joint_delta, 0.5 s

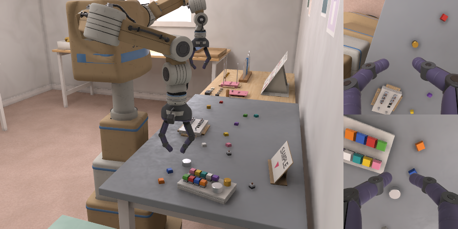R joints 101 62 -118 103 -71 1 -49, 343 -431 953, 0 0 -100, -100 4 0, 23, tips 0 -20 146, 0 19 147. L joints 125 50 -120 129 -75 14 5, 306 321 1062, 0 1 -100, 94 33 0, 32, tips 0 24 147, 0 -24 147. Torso joints 592. Base. Camera 524 -1279 1378, -21 92 -34, 97 22 -1

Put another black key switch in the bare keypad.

R500501500501500499501501t500500500i500500500 L500499500500500500500501i500500500 B498501664
